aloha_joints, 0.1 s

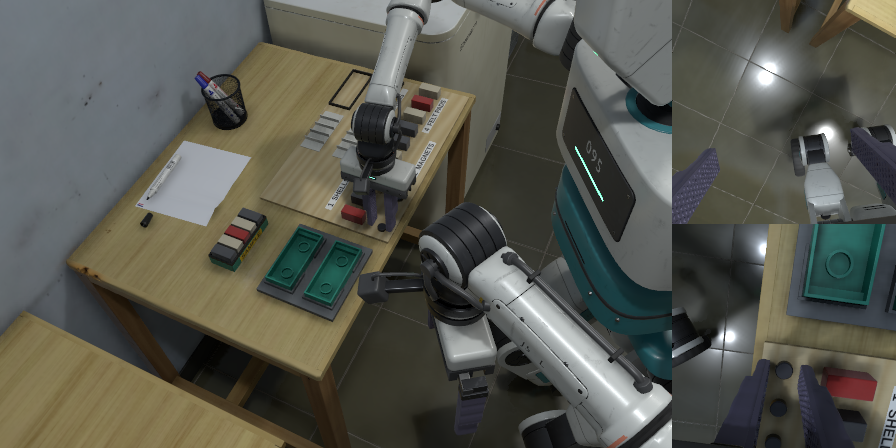R joints 99 52 -118 114 -94 69 8, 404 -234 34, 0 0 -100, 82 -58 0, 28. L joints 127 49 -101 111 118 -98 61, 385 214 299, 0 0 -100, 0 -100 0, 128. Torso joints 306. Base. Camera 493 542 1036, 0 -62 -79, -99 13 -10
[2.210, 0.863, -1.759, 1.930, 2.062, -1.711, 1.063, 1.00, 1.722, 0.900, -2.054, 1.997, -1.636, 1.198, 0.133, 0.22, 0.306, 0.000, 0.000, 0.000]

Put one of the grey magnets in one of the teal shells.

[2.210, 0.863, -1.759, 1.930, 2.062, -1.711, 1.063, 1.00, 1.702, 0.895, -2.060, 1.989, -1.655, 1.180, 0.137, 0.22, 0.306, 0.000, 0.000, 0.000]
